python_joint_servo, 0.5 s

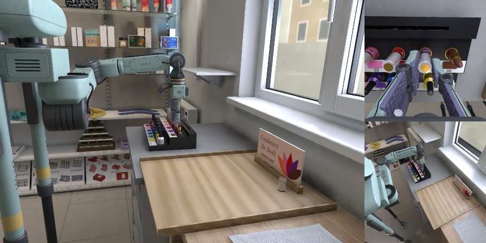R joints -91 103 81 100 -104 -96 -11, 610 321 118, 0 0 -100, 1 -100 0, 19. Torso joints 609. Base. Camera 390 -801 402, 21 95 -25, 98 -21 2
arm.servo_j([-1.594, 1.798, 1.414, 1.737, -1.822, -1.682, -0.185])
arm.gripper.move(0.019)
torso.move(0.609)
base.move(0.000, 0.000, 0.000)

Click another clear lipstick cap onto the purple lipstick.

arm.servo_j([-1.593, 1.798, 1.412, 1.736, -1.824, -1.686, -0.185])
arm.gripper.move(0.035)
